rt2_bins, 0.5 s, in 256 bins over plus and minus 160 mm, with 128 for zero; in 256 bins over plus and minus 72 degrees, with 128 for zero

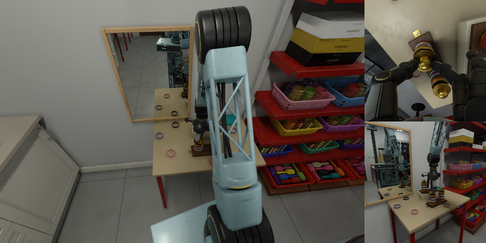R 591 -154 151, 2 -3 -100, 72 -69 4, 25, tips 0 -26 176, 30 96 176, 0 22 177, -30 94 176. Base. Camera 16 175 956, 66 -24 -71, -34 -94 0

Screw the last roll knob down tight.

0 128 129 128 128 128 83 240 128 128 128 128 128 128 128 128 128 128 128 128 128 128 128
